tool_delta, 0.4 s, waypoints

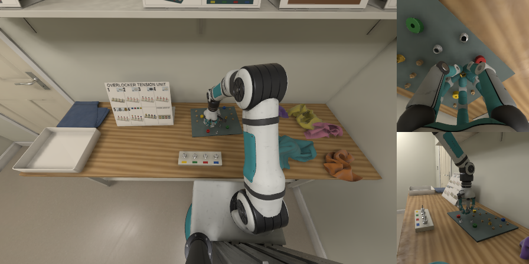R 88 729 570, 0 100 0, -98 0 19, 11, tips 0 -14 146, 13 -4 146, 8 11 146, -8 11 146, -13 -4 146. Camera 782, 0 83 56, 100 0 0

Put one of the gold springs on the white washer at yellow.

R535517457500500502489t500505497i493503496m496494496r504495497l508503496
